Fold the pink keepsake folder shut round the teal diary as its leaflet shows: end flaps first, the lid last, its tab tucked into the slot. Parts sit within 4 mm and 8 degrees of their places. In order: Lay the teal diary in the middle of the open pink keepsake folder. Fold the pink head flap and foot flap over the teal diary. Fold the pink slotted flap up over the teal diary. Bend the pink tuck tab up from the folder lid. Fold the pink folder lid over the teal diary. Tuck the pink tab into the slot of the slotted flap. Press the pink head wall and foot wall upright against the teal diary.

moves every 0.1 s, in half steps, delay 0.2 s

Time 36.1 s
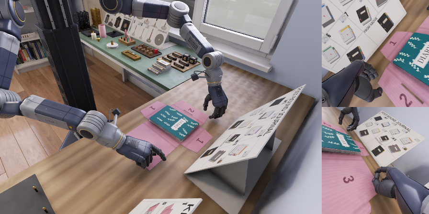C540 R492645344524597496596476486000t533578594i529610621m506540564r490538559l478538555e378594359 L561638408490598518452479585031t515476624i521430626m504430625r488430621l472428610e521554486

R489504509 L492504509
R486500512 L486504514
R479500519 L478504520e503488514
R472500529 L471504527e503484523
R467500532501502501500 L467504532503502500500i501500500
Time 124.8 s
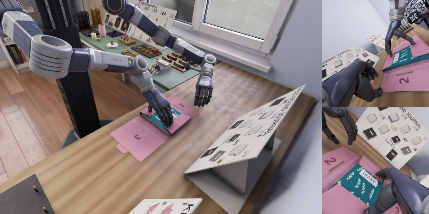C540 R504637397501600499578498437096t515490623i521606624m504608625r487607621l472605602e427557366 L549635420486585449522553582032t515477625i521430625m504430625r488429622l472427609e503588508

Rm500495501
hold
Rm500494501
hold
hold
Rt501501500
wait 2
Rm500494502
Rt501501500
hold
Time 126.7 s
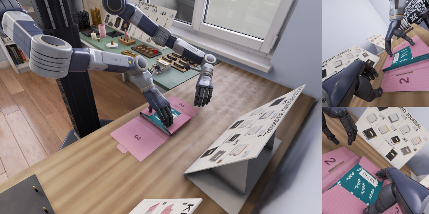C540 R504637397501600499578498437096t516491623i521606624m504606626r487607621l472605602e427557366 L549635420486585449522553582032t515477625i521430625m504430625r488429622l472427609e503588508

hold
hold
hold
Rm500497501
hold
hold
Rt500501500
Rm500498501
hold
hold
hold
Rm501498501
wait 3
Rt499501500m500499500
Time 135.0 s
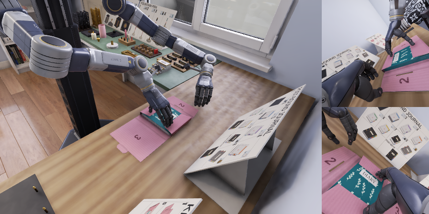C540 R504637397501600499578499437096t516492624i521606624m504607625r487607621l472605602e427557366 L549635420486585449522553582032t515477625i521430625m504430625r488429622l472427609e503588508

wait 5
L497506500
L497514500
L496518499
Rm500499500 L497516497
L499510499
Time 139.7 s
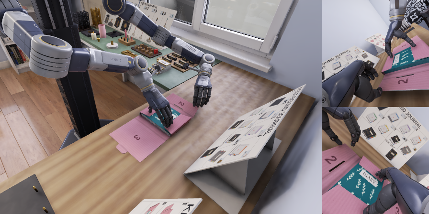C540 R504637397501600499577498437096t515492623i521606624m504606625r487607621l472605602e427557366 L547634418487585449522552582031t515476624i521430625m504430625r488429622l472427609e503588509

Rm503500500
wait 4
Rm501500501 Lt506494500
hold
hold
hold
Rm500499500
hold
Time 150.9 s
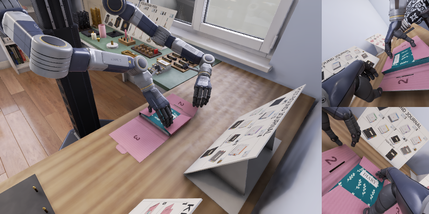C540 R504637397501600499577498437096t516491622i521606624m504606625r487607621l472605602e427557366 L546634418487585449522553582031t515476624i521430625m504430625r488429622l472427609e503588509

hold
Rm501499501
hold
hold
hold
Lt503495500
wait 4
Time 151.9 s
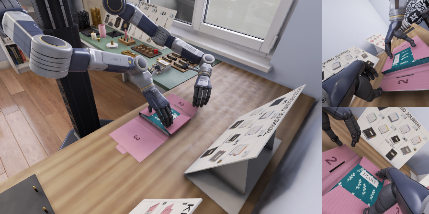C540 R504637397501600499577498437096t516491622i521606624m504606625r487607621l472605602e427557366 L546634418487585449522553582031t515476625i521430625m504430625r488429622l472427609e503588509

hold
hold
hold
hold
Lt503495499
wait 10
Lt503496499
hold
hold
hold
hold
hold
hold
hold
Rm502499500
hold
Lt503495499
Rm501499500
hold
hold
hold
Rm500499501
hold
hold
Lt504496500
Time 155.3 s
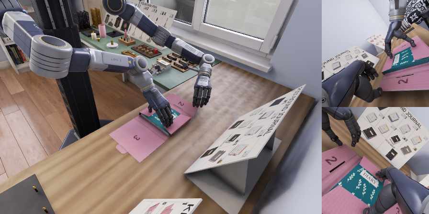C540 R504637397501600499577499437096t516491622i521606624m504606625r487607621l472605602e427557366 L546634418487585449522553582031t515476624i521430625m504430625r488429622l472427609e503588509

hold
Rm501499501
hold
hold
hold
hold
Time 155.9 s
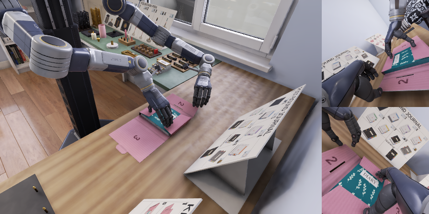C540 R504637397501600499578498437096t515491622i521606624m504606625r487607621l472605602e427557366 L546634418487585449522553582031t515476624i521430625m504430625r488429622l472427609e503588509

Lt503495499
hold
Rt501501500m500499501
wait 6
Rm501498500
hold
Lt503496500
hold
hold
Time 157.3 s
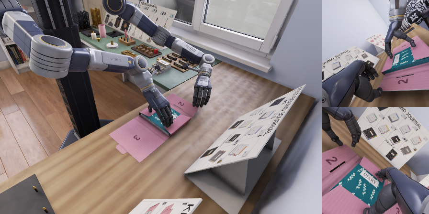C540 R504637397501600499578498437096t516492622i521606624m504606625r487607621l472605602e427557366 L546634418487585449522553582031t515476624i521430625m504430625r488429622l472427609e503588509

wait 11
Rm500498501
hold
Lt502495499
hold
L491488494
L486470489
L478458479
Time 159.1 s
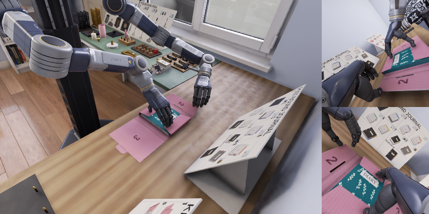C540 R504637397501600499578498437096t516492622i521606624m504606625r487607621l472605602e427557366 L546633418487585449522553582031t515476625i521430625m504430625r488429622l472427609e503588509

L471454472t503495499
L467458468e503490511
L461464465t504495499
Rm502498501 L460472461500500503500
L458478460t504498500
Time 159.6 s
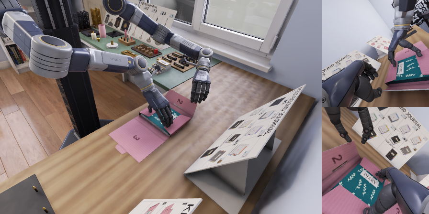C540 R504637397501600499578498437096t516492622i521606624m503606625r487607621l472605602e427557366 L541623412487585449522552582030t514475624i521430625m504430625r488429622l472427609e503586512

L464488462500496503500
L477496469500488506500t503500501
L485502475502484510500t501501501
Rm501499500 L488504478500484511500t500502500e499502499
L488508478500484511500
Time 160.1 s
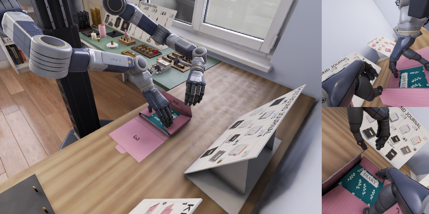C540 R504637397501600499577498437096t516492622i521606624m504606626r487607621l472605602e427557366 L533619403486585449515552584028t517473624i521430625m504430625r488429622l472427609e503587512

L493512479500482511500t499502500
L493514482500482511500
L494514483500482511500t499501500
L497516486500480511500t499501500
Rm502499501 L498518490500480511500
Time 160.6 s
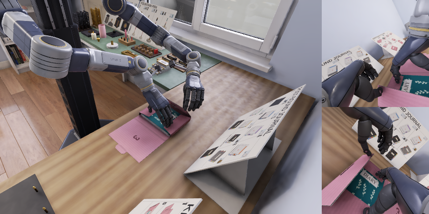C540 R504637397501600499577498437096t516492622i521606624m504606625r487607621l472605602e427557366 L531623397485584448496552585031t516476624i521430625m504430625r488429622l472427609e501589512

L500520492500482511500t499501500
L501520493499484513500
L506522497499482513500
L510524501499478513500t499501501e489510503
L513522504496478513500e489510503
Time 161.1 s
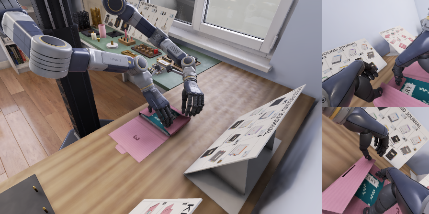C540 R504637397501600499577498437096t516492622i521606624m504607625r487607621l472605602e427557366 L531627394484582445475551583031t516476624i521430625m504430625r488429622l472427609e499591512

L513520504496478513500t498502501e487512502
L509516503497484509500
Rm501498500 L501512501
L497512500t497503500
L496512499t497504500
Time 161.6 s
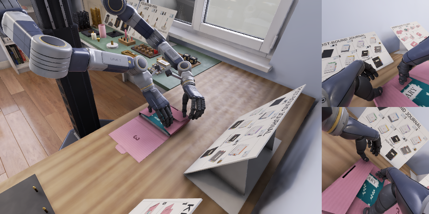C540 R504637397501600499577498437096t516492622i521606624m504607625r487607621l472605602e427557366 L534632395486579441457549576030t516475625i521430625m504430625r488429622l472427609e496594513

L496512499t496505500
hold
Lt495508501
Rm500498501 L497508497
Lt494509501
Lt494510501
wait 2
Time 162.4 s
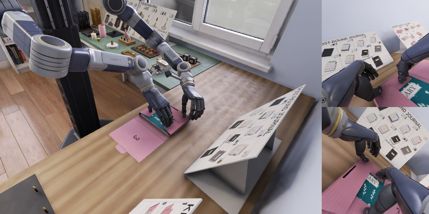C540 R504637397501600499578498437096t516492622i521606624m504606625r487607621l472605602e427557366 L534633395486579440456549575028t516473623i521430625m504430625r488429622l472427609e495595513

Lt494511502
hold
hold
Lt493512501
hold
Lt493513501
Lt493514501
hold
Rm500498500 Lt492515501
hold
Lt492515501
Rm499498501 Lt492516501
hold
Lt492517501
hold
Lt492518501
Rm500498501
Lt492519500
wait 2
Lt492519501
Lt492520501
hold
Rm500498500
hold
Lt492521501
hold
Lt492521500
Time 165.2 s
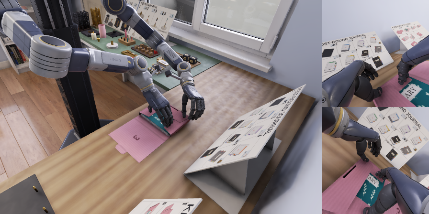C540 R504637397501600499578498437096t516492622i521606624m504606625r487607621l472605602e427557366 L534633395486579440456549575030t515475624i521430625m504430625r488429622l472427609e495595513

Lt492522500
hold
Rm500498501
Lt492522500
hold
Lt492523500
hold
hold
hold
Lt492524499
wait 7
Lt493522500
hold
hold
Lt493522501
hold
hold
Lt493522501
hold
hold
Lt493522500
hold
hold
Rt499500500
hold
hold
hold
Rm499498500
hold
hold
Rm500498501
hold
hold
Rt500499501
hold
Rt500500501
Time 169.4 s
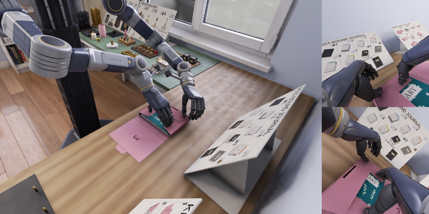C540 R504637397501600499578498437096t516492622i521606624m504606625r487607621l472605602e427557366 L534633395486579440456549575030t515475624i521430625m504430625r488429622l472427609e495595513

hold
Rt500500499
Lt493521499
hold
hold
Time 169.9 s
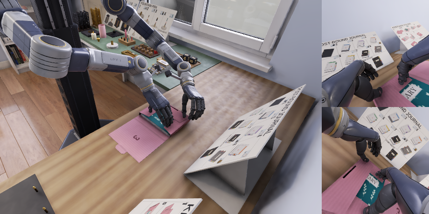C540 R504637397501600499578499437096t516492623i521606624m504606625r487607621l472605602e427557366 L534633395486579440456549575030t515475624i521430625m504430625r488429622l472427609e495595513

hold
Lt494520501
Rm500499500 Lt494519501
Lt494518501
hold
hold
Lt494518502
hold
hold
hold
hold
Rm500499501
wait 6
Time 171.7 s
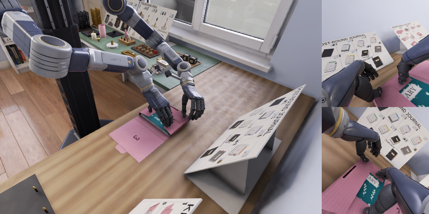C540 R504637397501600499578498437096t516492622i521606624m504606625r487607621l472605602e427557366 L534633395486579440456549575030t515475624i521430625m504430625r488429622l472427609e495595513

hold
hold
hold
hold
hold
Lt493519501
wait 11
Rm500498500
hold
hold
hold
Lt493519502
hold
Lt493520501
hold
hold
hold
hold
Lt493521499
R496502499500500500500t499507503i500494501m500495500r500495500l500497502
R491490494497500497500t499519502i500485501m500487500r500487500l500491505
R486476489493500493500t499517502i500486501m500487501r500487500
R483466486491500489500t500510500i500488500m500487500r500487500l500491504e488480483
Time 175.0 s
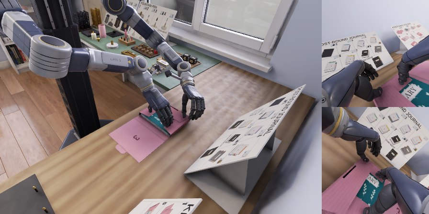C540 R504637397501600499578499437096t516493623i521604625m504605625r488605621l472604602e427557366 L534633395486579440456549575030t515475624i521430625m504430625r488429622l472427609e495595513

R481466485493498487500t500507500i500489500m500488500r500487500l500490503e486478480
R474476475493488487500t500507500i500489500m500488500r500487500l500490502e467476462
R463486461496474487500t500507500i500488500m500488500r500488500l500488501e444478446
R457490455497466489500t500508500i500488500m500488500r500488500l500487500
R454492455497466489500t500508500i500494500m500495500r500495500l500489500
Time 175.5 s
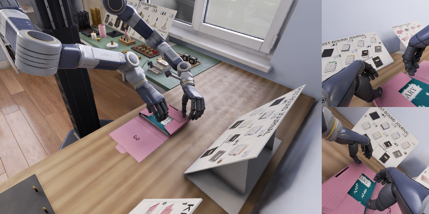C540 R500630394510599493578488439058t515512625i521583626m504585625r488585621l472589609e422552360 L534633395486579440456549575031t515475624i521430625m504430625r488429622l472427609e495595513

R455492457498466487500t500502500i500496500m500495500r500495500l500495500
R458494457498466487500t500503500m500496500l500497500e412486456
R457494455498466487500t501513497i500491498m500495499e407486463
R457492455498466487500t500503500i500499500m500499500
R457492455498466487500t500499500i500502500 Lt492519501
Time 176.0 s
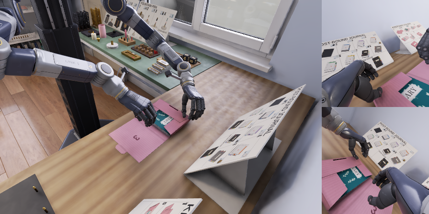C540 R489627382523597495591477466035t515521625i521571626m504572625r488572621l472574609e400548345 L534633395486579440456549575031t515476624i521430625m504430625r488429622l472427609e495595513

R455494457497466489500
R457496455497466489500
R460500455498466487500
R462508453500468486500 Lt493519501
R464518451500468483500
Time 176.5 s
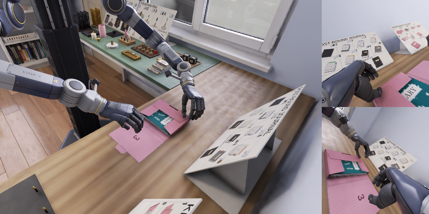C540 R478625370535594501594465497030t515524624i521570625m504570625r488570621l472572609e372549339 L534633395486579440456549575031t515475624i521430625m504430625r488429622l472427609e495595513

R467540448503470480500
R471556450505472480500
R481542468504482487500
R493516490 Lt494519501
Lt494519501
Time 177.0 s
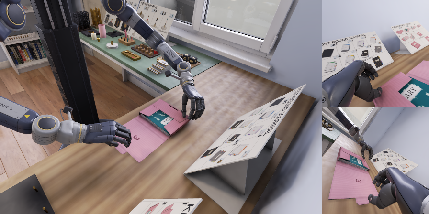C540 R468633355548586515582449525031t515524624i521570625m504570625r488570621l472572609e353571346 L534633395486579440456549575030t515475624i521430625m504430625r488429622l472427609e495595513

hold
hold
hold
R503500503
hold
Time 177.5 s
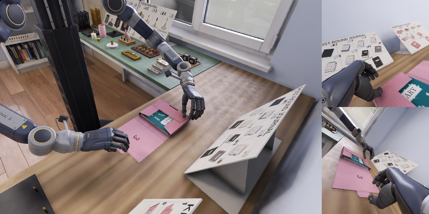C540 R467635354550585517581448527031t515524624i521570625m504570625r488570621l472572609e353573347 L534633395486579440456549575030t515475624i521430625m504430625r488429622l472427609e495595513

hold
Lt494520500
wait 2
R501508501
R503516503
R501518504
R501516504
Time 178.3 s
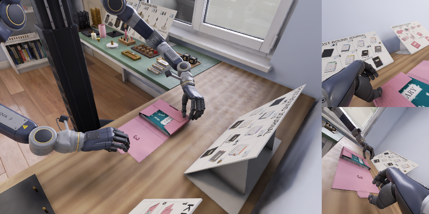C540 R467635354550585517581448527031t515524624i521570625m504570625r488570621l472572609e354574348 L534633395486579440456549575031t515476624i521430625m504430625r488429622l472427609e495595513

R501510504500498500500
Lt494519501
Rt500498500
hold
Rt500497501
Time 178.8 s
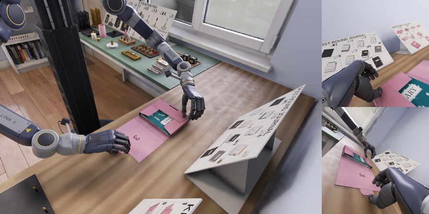C540 R468639354549585517581448527029t515526624i521570625m504570625r488570621l472572609e355576348 L534633395486579440456549575031t515475624i521430625m504430625r488429622l472427609e495595513

R506502506
R510502510t500496501
R510504513
R510504513
hold
R506504508
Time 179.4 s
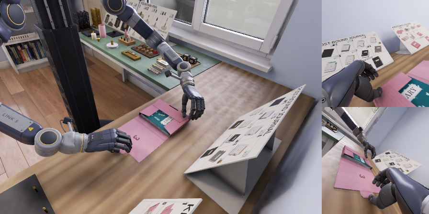C540 R469638356549585517581448527031t514524624i521570625m504570625r488570621l472572609e356576348 L534633395486579440456549575030t515475624i521430625m504430625r488429622l472427609e495595513

R506492508501500499500t502499500
R506478508
R506468508t503502500
R504468507t504504500
R506482508t505506500
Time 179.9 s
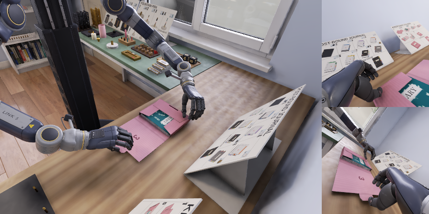C540 R470635357549585517581448527037t513518625i521570625m504570625r488570621l472572609e356575347 L534633395486579440456549575031t515476624i521430625m504430625r488429622l472427609e495595513

R507496510t505507500
R509504514t505509499
R509506514t505511499
R512506517t505514498
R510508510t500505499
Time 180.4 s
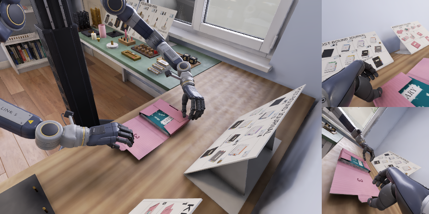C540 R471633357549585517581448527040t513515625i521570625m504570625r488570621l472572609e356572346 L534633395486579440456549575031t515476624i521430625m504430625r488429622l472427609e495595513

R504504504t498498500 Lt495518501
R501502501
Rt498497501
hold
hold
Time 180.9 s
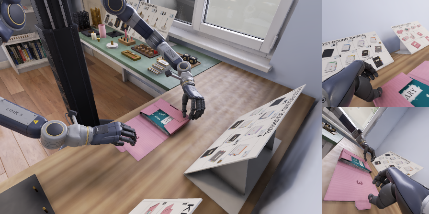C540 R473634360550585518580447527030t516525624i521570625m504570625r488570621l472572609e358574347 L534633395486579440456549575031t515476624i521430625m504430625r488429622l472427609e495595513

hold
R499500499
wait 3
R487502487500502500500 Lt495518501
R477508478500506500500 L496516499
R478514479
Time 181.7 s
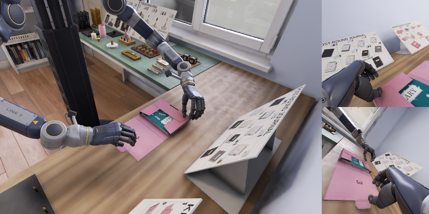C540 R472634359550585518580447527031t515524625i521570625m504570625r488570621l472572609e357574347 L534633395486579440456549575031t515476624i521430625m504430625r488429622l472427609e495595513

R486518489e490516510 L494518500
R496518496e499518510
R500516500 L496518499
R501510501
Rt500499500
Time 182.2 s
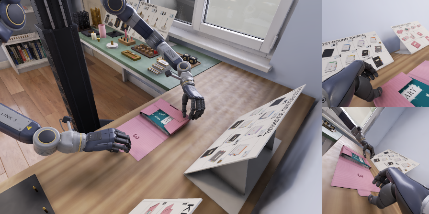C540 R468638355550585516581447525031t515524625i521570625m504570625r488570621l472572609e354577349 L534633395486579440456549575030t515475624i521430625m504430625r488429622l472427609e495595513

Rt500498500
Rt500497500
Lt495519501
Rt500496500
hold
R504504504t500495501
R507504507 Lt494520501
R509504511
R509506511t500495501
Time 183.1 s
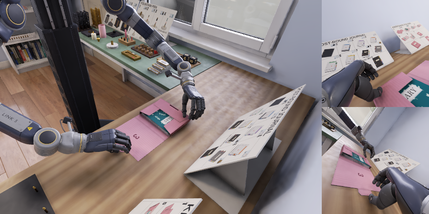C540 R468639355550585516581447525030t515525624i521570625m504570625r488570621l472572609e354578349 L534633395486579440456549575030t516475624i521430625m504430625r488429622l472427609e495595512

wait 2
Rt501496501
Lt494520500
Rt502496501
hold
Rt502495502 Lt494520501
R504506507
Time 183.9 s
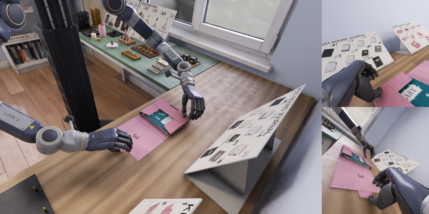C540 R469638356550585516581447525031t514524624i521570625m504570625r488570621l472572609e355578349 L534633395486579440456549575030t515475623i521430625m504430625r488429622l472427609e495595512

R506506508
R506508508t503496501
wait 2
R504506507t504497500 Lt495520502
R503502506
R503496506t504498500
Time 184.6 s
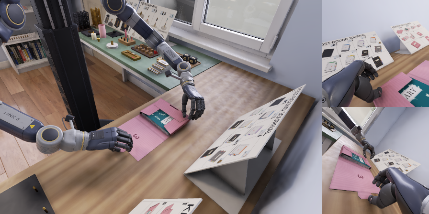C540 R470638356550585516581448525032t514523625i521570625m504570625r488570621l472572609e355577349 L534633395486579440456549575030t515475623i521430625m504430625r488429622l472427609e495595512

R501490504
R501484504t504501500
R501480504t503503499
R501486504t502504499
Rt502505499
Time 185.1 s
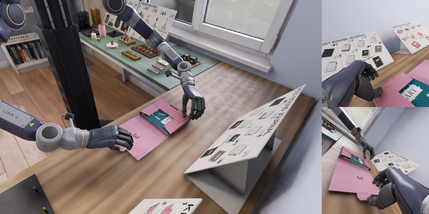C540 R470635357550585516581447525036t516519625i521570625m504570625r488570621l472572609e355576348 L535633395486579440456549575030t516475624i521430625m504430625r488429622l472427609e495595513

Rt502506499
Rt502507499 Lt493520500
hold
Rt501508499
hold
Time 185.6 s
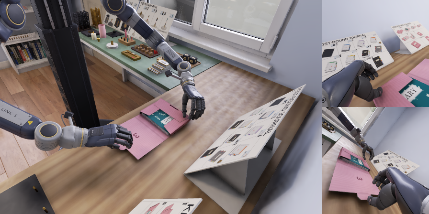C540 R470634357550585516581447525035t516520624i521570625m504570625r488570621l472572609e354575348 L534633395486579440456549575030t515475624i521430625m504430625r488429622l472427609e495595513

R507496504t501508499
R510492504t501509499
R511492508
R507496507t499500500
R506500506t499496501
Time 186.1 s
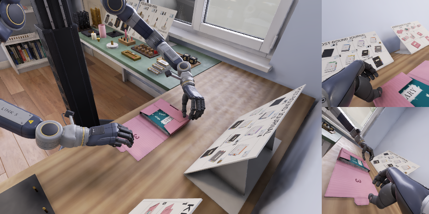C540 R471633358550585516581447525027t516528624i521570625m504570625r488570621l472572609e355574347 L534633395486579440456549575030t515475624i521430625m504430625r488429622l472427609e495595512

R506502506t499495501
R507506507
R507508507
R504506504
hold
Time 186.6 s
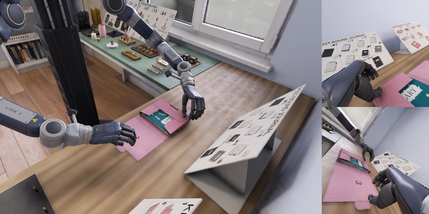C540 R473634359550585516581447525031t515524625i521570625m504570625r488570621l472572609e356575347 L534633395486579440456549575030t515475624i521430625m504430625r488429622l472427609e495595513

R501500501
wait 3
R488502486 L496518499
R476506474 L496520499
R476514474
R484520485 L496522499
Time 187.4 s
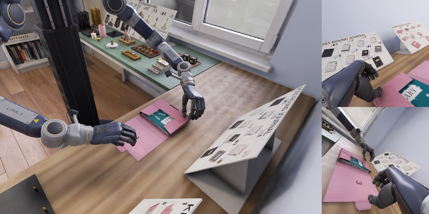C540 R473634360550585516581447525031t515524625i521570625m504570625r488570621l472572609e356575348 L534633395486579440456549575030t515475624i521430625m504430625r488429622l472427609e495595512

R494520494
R500518500 L496522499
R506510506
R510506510
R511504511
